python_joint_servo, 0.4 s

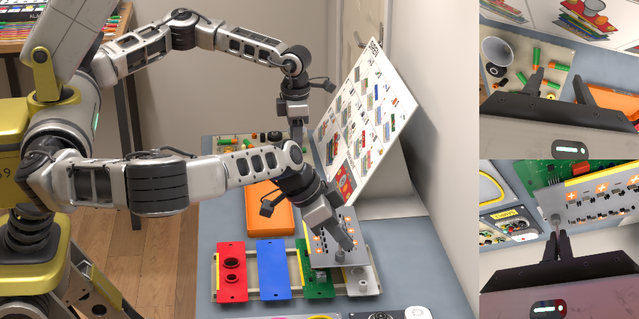R joints 117 47 -124 102 -106 55 -116, 562 -245 105, 54 -3 -84, 6 100 0, 6. L joints 103 37 -113 72 -75 79 -150, 545 255 59, 0 0 -100, -3 -100 0, 57. Torso joints 371. Base. Camera 306 -1413 912, 5 88 -47, 100 -8 -5
right.servo_j([2.043, 0.825, -2.169, 1.787, -1.843, 0.964, -2.017])
right.gripper.move(0.006)
left.servo_j([1.796, 0.649, -1.976, 1.264, -1.316, 1.378, -2.622])
left.gripper.move(0.057)
torso.move(0.371)
base.move(0.000, 0.000, 0.000)

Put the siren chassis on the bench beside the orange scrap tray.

right.servo_j([2.069, 0.849, -2.105, 2.164, -1.975, 1.135, -1.662])
right.gripper.move(0.000)
left.servo_j([1.787, 0.647, -1.979, 1.260, -1.321, 1.365, -2.623])
torso.move(0.372)
